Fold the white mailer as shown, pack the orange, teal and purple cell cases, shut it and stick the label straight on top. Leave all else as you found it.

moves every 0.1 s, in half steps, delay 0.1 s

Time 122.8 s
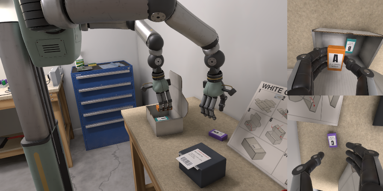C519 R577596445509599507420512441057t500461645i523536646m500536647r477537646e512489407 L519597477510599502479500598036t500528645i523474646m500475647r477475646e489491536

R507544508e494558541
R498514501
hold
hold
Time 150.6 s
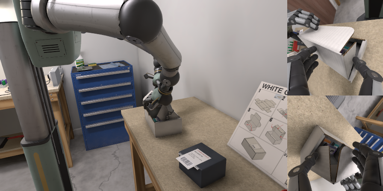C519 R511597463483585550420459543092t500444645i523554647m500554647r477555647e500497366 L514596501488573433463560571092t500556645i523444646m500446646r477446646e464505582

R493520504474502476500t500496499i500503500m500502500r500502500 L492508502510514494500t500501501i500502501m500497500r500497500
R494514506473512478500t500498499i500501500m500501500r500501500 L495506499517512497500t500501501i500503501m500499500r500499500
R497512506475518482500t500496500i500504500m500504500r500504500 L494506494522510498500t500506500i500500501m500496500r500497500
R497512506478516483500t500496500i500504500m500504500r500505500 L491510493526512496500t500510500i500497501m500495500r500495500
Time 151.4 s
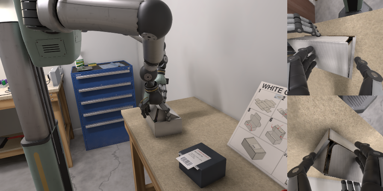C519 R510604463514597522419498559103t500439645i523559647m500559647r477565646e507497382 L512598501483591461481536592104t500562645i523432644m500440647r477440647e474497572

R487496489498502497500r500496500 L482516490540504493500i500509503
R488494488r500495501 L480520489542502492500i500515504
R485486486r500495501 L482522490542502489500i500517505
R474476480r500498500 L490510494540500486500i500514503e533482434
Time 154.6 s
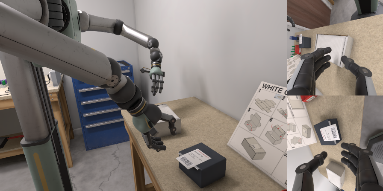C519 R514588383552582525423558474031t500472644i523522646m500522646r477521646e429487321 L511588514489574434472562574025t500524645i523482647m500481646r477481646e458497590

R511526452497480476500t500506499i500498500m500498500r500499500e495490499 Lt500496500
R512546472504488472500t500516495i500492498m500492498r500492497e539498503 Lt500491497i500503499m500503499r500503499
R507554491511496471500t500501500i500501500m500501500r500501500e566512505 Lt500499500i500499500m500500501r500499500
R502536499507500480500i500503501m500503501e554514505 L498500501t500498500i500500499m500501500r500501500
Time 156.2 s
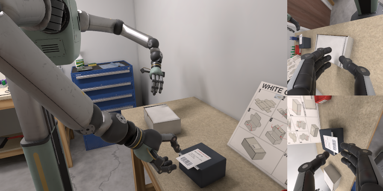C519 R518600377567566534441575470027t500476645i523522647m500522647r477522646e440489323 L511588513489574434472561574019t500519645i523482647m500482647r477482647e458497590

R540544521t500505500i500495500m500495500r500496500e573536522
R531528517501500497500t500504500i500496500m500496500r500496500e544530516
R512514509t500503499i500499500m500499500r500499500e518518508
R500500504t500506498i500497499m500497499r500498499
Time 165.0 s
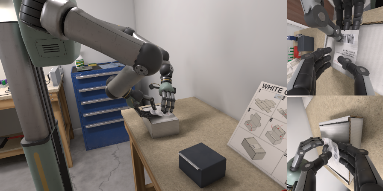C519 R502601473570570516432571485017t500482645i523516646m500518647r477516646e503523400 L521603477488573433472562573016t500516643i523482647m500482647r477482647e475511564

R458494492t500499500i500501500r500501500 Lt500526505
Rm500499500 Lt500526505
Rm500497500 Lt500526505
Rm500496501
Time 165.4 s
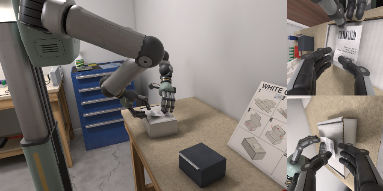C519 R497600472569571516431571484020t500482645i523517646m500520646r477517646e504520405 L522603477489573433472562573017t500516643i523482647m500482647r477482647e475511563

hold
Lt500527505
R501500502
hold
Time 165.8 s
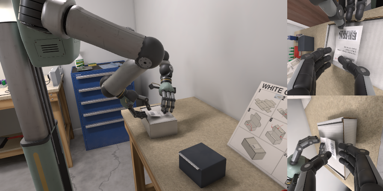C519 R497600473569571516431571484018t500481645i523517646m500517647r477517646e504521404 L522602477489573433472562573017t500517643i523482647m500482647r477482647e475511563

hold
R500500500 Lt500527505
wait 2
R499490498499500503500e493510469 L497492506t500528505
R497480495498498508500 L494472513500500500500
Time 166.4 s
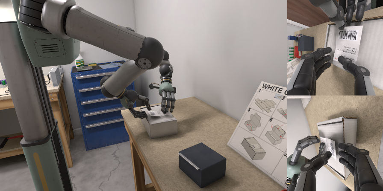C519 R497600473568571516430570484018t500481645i523517646m500517647r477517646e504521402 L522601477489574433472562573021t500521645i523482647m500482647r477482647e475510564

R496474493498498508500 L474474539488500495500
R495474496498498508500 L451488566475498489500t500514502
R507480508497498511500 L447500571472498488500t500505501
R521490513497498515500 L454506560476498491500t500501500
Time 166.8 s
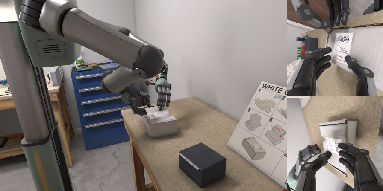C519 R498595473562577515425564482018t500481645i523517646m500517647r477517646e497529389 L515598487494565424475573564037t500536648i523482647m500482647r477482647e464511580

R536498507497500515500 L466512545480500493500t500497500
R544502500496500514500 L480522526485500495500t500495499e474518515
R548502502495500515500 L492532514489500497500t500494499e492518498
R551504507495500515500 L495532508492500498500t500496499
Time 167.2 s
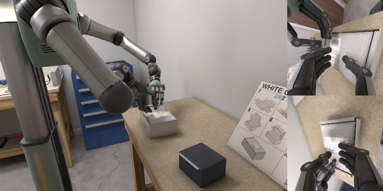C519 R506595474551585513417553479018t500481645i523517646m500517647r477517646e472553382 L510601494497555417478581555023t500523646i523482647m500482647r477482647e457515585

R561510513496500514500 Lt500501500
R572516516498502513500e417560576 Lt500502500
R575520516498502513500e437542583 L497516499
R559522514496500509500e462524569 L497516499
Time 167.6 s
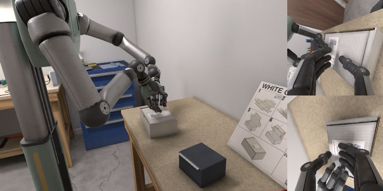C519 R520598477541591510412543479018t500481645i523517646m500517647r477517646e454566398 L510602494497556417479581555019t500519645i523482647m500482647r477482647e457515585

R528522509e479512535
R506524503500500500500
R500522500 Lt500505501
R499518498
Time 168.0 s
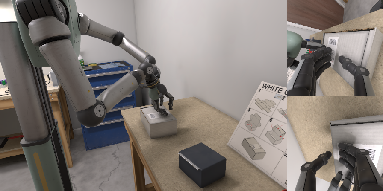C519 R523603478539591509411540478017t500481645i523517646m500516646r477516646e451567402 L510602494497557418478580556018t500518645i523482647m500482647r477482647e457515585

R500512500
Rr500502501 Lt500506501
R503510501m500503501 Lt500506500
Ri500503502m500504502r500504502
R495510499i500504502
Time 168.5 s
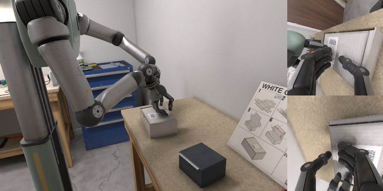C519 R523603478540591509411541478015t500481645i523515645m500515645r477515645e450567402 L510602494497556417479580556019t500519645i523482647m500482647r477482647e457515584

R481510495m500505502r500505502
R465510492i500505502 Lt500506501
R460510491i500507503m500507503r500507503
R459510489m500508503r500508503e483500468 Lt500507501
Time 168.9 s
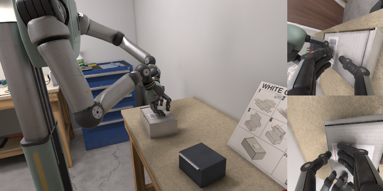C519 R518604477540591510412541478014t500481645i523514645m500513645r477514645e450567397 L510602494497557418478580556019t500519645i523482647m500482647r477482647e457515585

R459510489i500508503m500509503e483498468
R459512489i500508503r500508503e492496470
R457512490i500509503m500509503r500509503e496496474
R457514490m500510503e498496473
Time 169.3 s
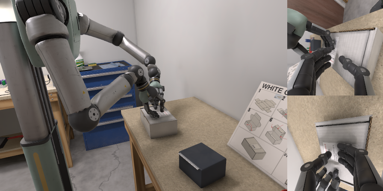C519 R510604475540591510412542478015t500481645i523514646m500514646r477514646e449566390 L510602494497556417478580556019t500519645i523482647m500482647r477482647e457515585

R457514490i500510503r500510503e501494474
R464514491499500503500m500511503e502494480
R480512493i500511503r500511503 Lt500507501
Rm500511503
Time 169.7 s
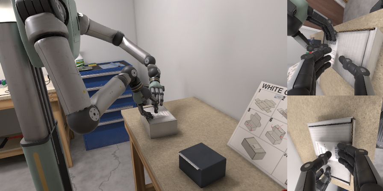C519 R504604474540591510412541479016t500481645i523515646m500515646r477515646e450564386 L510602494497556417478580556019t500519645i523482647m500482647r477482647e457515585

Ri500512503m500511503r500511503
Rm500512503 Lt500508501
R495500499i500512503r500511503 L497502499
R495474499 L497474499
R504456484t500497500i500513501m500512501r500512501 L489452513t500510501i500497500m500497500r500497500
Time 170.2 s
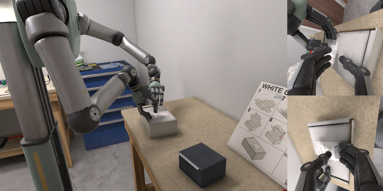C519 R504602473539592509411540478024t500481645i523523649m500524649r477523649e451564386 L510600494497556417478581555024t500523645i523482647m500482647r477482647e456514586

R521456453t500493500i500505499m500505499r500505499 L472446544t500506500i500494500m500493500r500493500
R530468429t500490500i500502498m500502498r500502498 L454454569t500505500i500491500m500491500r500490500
R532476421t500489500i500502498m500503498r500503498 L451458575t500506499i500489500m500489500r500489500
R537476420t500489500i500505499m500505499r500505499e425518514 L454460576t500506500i500490500m500490500r500490500
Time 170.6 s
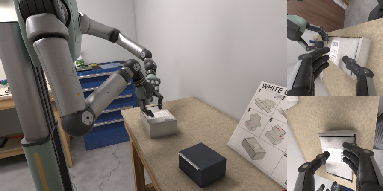C519 R510594461539592510411540478038t500473645i523528647m500529647r477528647e442566383 L503590507498554416479582553039t500530645i523474647m500474647r477473647e445507596

R541476420e420520538 L456462575
R542478422i500503500e426520560 L465470560t500503500
R541478423e441518577 L481486527
R532484432e462512573
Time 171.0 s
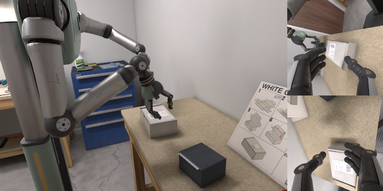C519 R519589444539592510411540478049t500466645i523533647m500533647r477532647e425570396 L496583519498554416479582553050t500535645i523467647m500467647r477467647e435501603

R515492463e486504539 L500500496
Re501500506
R501498497
R499498498
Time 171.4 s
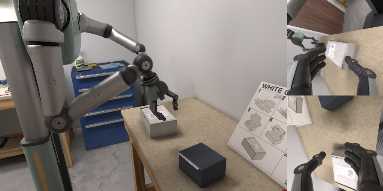C519 R521588439539592510411540478049t500466645i523533647m500533647r477532647e423571401 L496584519497554416479582553050t500535645i523467647m500467647r477467647e436501603

hold
hold
R496500498
hold
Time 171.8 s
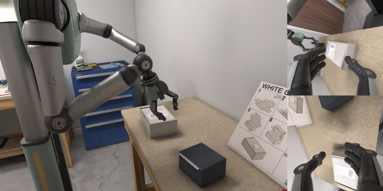C519 R521588439539591509411540478050t500466645i523533647m500533647r477532647e422571400 L496584519497554416479582553050t500535645i523467647m500467647r477467647e436501603

hold
hold
hold
hold
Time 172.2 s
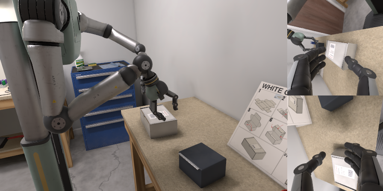C519 R521588439539591509411540478050t500466645i523533647m500533647r477532647e422571400 L496584519497554416479582553050t500535645i523467647m500467647r477467647e436501603

hold
hold
hold
hold
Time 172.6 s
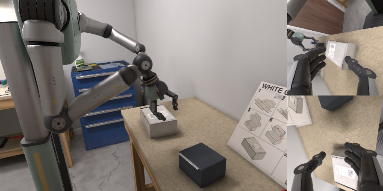C519 R521588439539591509411540478050t500466645i523533647m500533647r477532647e422571400 L496584519497554416479582553050t500535645i523467647m500467647r477467647e436501603

done
